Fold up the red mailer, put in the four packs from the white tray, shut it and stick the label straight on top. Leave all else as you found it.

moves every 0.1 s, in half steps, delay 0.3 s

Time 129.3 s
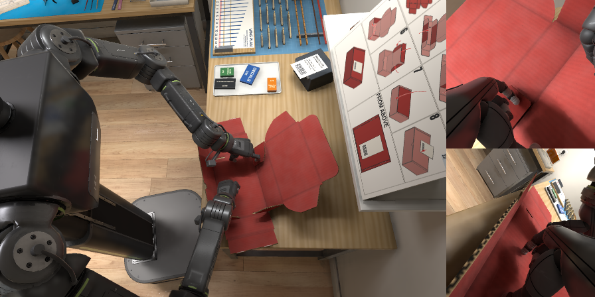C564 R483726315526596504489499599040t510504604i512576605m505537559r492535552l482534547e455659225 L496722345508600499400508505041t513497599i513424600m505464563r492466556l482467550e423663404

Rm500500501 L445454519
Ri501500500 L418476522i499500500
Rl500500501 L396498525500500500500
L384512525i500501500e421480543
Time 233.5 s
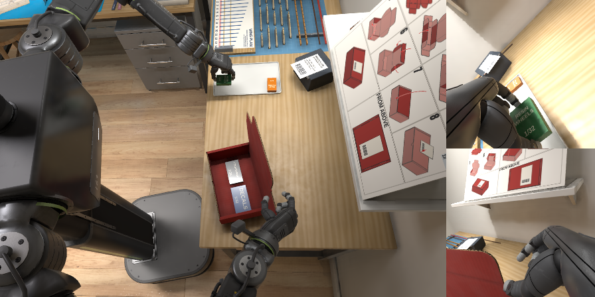C564 R514667296490557581598489519019t513517604i513561605m505537562r492534556l482533550e459616198 L480705418500600500400500503034t513494605i512431605m505463554r492467549l482466544e403612439

L495492374r500499499
L501494374499502501500
L506494374
L514496373e596536455
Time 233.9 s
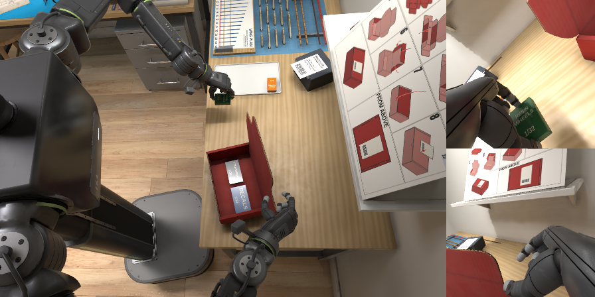C564 R514667296490557581598489519019t513517604i513561605m505537562r492534556l482533550e459616198 L479703395500600500400500503035t513494605i512431605m505462552r492466548l482465543e410615437

L516498373499502499500e600538444
L519498374e600536435
L521498375
L519498376500502500500e593534415
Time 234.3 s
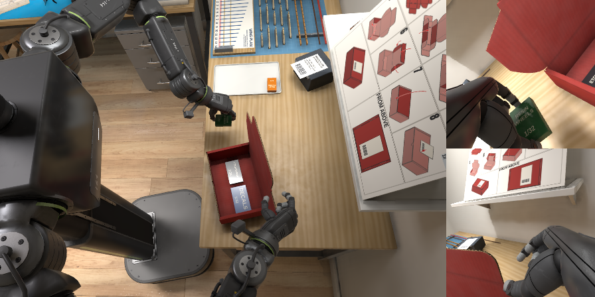C564 R514667296490557581598489519019t513517604i513561605m505537562r492534556l482533550e459616198 L480703373499600500400499504035t513494605i512431605m505462552r492465547l482465543e424622431

L521498375e591526409
L522498377500502500500e584524402
L522498377e573526395
L520504378e561530393
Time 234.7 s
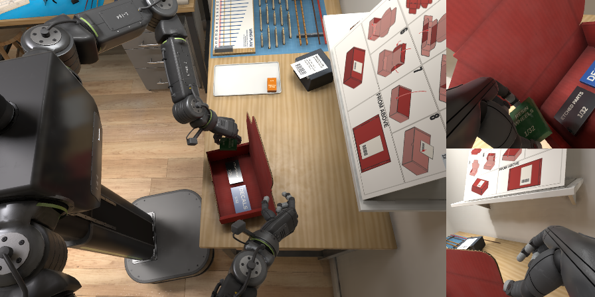C564 R514667296490557581598489519019t513517604i513561605m505537562r492534556l482533550e459616198 L484703350500600500400500505035t513494605i512431605m505462552r492465547l482465543e442628419

L519516385499502499500e546534395
L514542407e527542407
L510566433e509548425
L505582461e495550443
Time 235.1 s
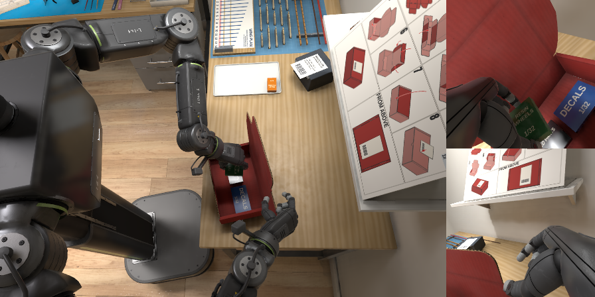C564 R515667296490557581598489519019t513517604i513561605m505537562r492534556l482533550e458616198 L488703328500600500400500506035t513494605i512431605m505462552r492465547l482465543e456633400

L501584477e483554459
L499568490e480546475
L497550500
L498528504
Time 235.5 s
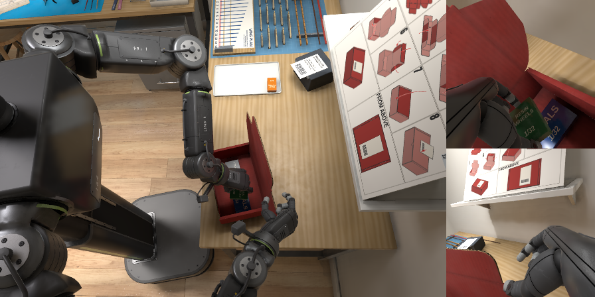C564 R514667296490557581598489519019t513517604i513561605m505537562r492534556l482533550e458616198 L491713313500600500400500506035t513494605i512431605m505462552r492465547l482465543e459641386

hold
hold
hold
hold
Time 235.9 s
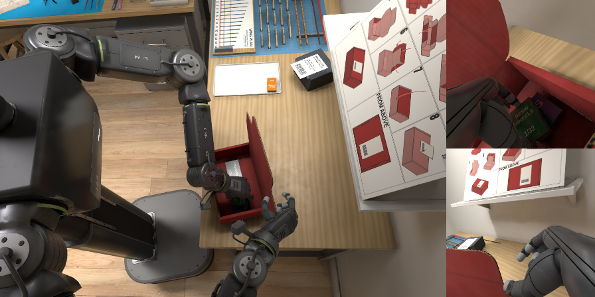C564 R514667296490557581598489519019t513517604i513561605m505537562r492534556l482533550e459616198 L491723312500600500400500506035t513494605i512431605m505462552r492465547l482465543e456648382

hold
hold
L497498503
L498498504
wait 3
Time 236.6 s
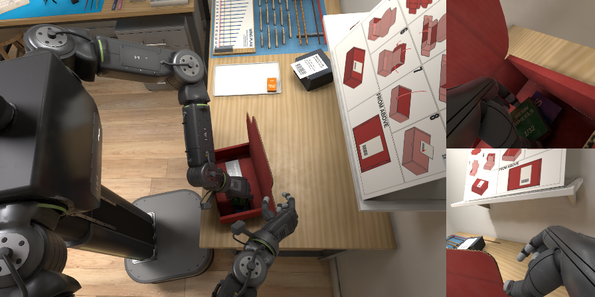C564 R514667296490557581598489519019t513517604i513561605m505537562r492534556l482533550e458616198 L491724312500600499400500506035t513494605i512431605m505462552r492465547l482465543e456648382

Lt500490499i501510499
Lt500499500i500501500
Lt500501500i500499500
Lt500501500i500498500
Lt500501500
hold
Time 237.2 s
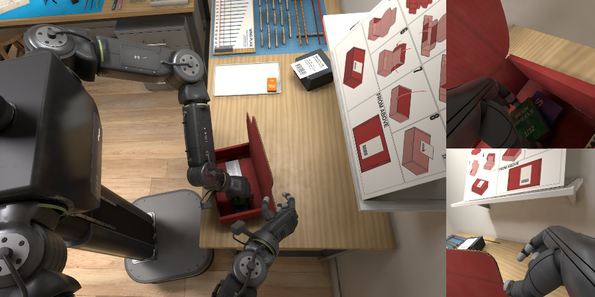C564 R514667296490557581598489519019t513517604i513561605m505537562r492534556l482533550e458616198 L491724312500600499400500506037t512495604i512430605m505462552r492465547l482465543e456648382

L497476505
L495434512
L493402528e514450546
L490392546t500499500i500498500m500501504r500501503l500500501e512438562
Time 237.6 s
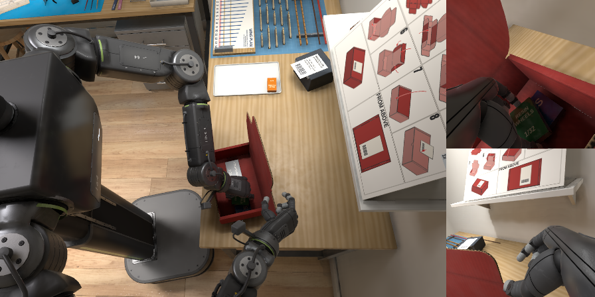C564 R514667296490557581598489519019t513517604i513561605m505537562r492534556l482533550e458616198 L491723312500600499400500506039t512497604i512429605m505462552r492465547l482465543e456648382

L486412569t500498500m500502506l501502503e498440576
L480444595501500501500m500501507r500502504l500502504
L477474613m500500505r500500505l500501502
L475490623i501500500m500500504r500500504l500500501e441466603
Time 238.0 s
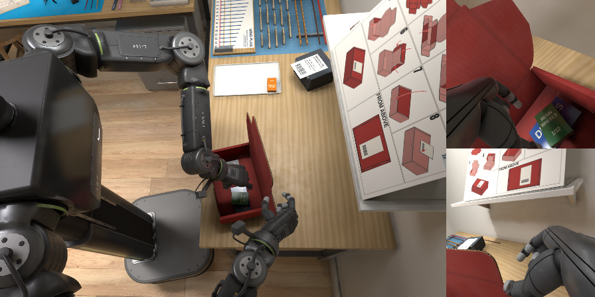C564 R514667296490557581598489519019t513517604i513561605m505537562r492534556l482533550e459616198 L490707318501600499400501507038t512496604i512428605m505463555r492466549l482465544e457641390

L474496627l500500501e431464601
L474498627r500500502e425462593
L474500624l500500501e418460588
L474500624l500500501e414458578
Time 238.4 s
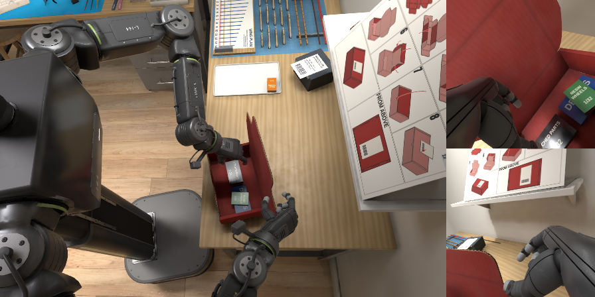C564 R514667296490557581598489519019t513517604i513561605m505537562r492534556l482533550e458616198 L486702337500600500400500507037t512495604i512427605m505464561r492466554l482467547e451633407

L477500625l501500502
L478500623
L491500623
L512502620l500500501
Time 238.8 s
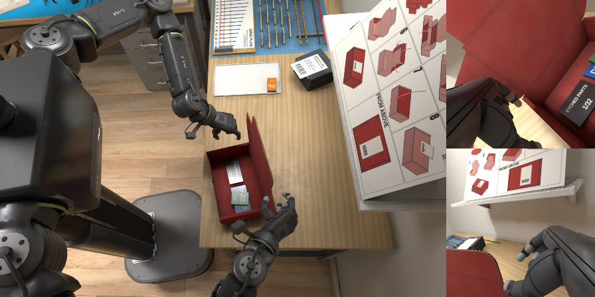C564 R514667296490557581598489519019t513517604i513561605m505537562r492534556l482533550e458616198 L482702360500600500400500507037t512495604i513427605m505464562r492466555l482467548e436626424

L538504613
L563504602e497474505
L581504594e523476496
L588504588e540480488
